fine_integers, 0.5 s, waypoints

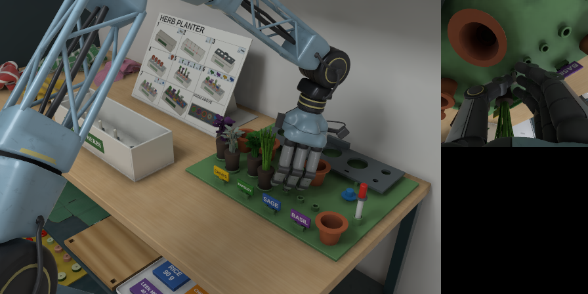R 688 -255 52, -18 17 -97, -95 -30 13, 5, tips 0 -15 175, 30 8 178, 0 14 179, -30 8 178. Base. Camera -190 -374 662, 81 27 -51, 31 -95 0
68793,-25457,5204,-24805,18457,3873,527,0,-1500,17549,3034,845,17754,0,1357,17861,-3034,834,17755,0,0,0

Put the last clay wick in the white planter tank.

68715,-25483,7538,-24805,18457,3871,0,0,-1022,17402,3034,960,17737,0,781,17674,-3034,924,17737,11,0,-1
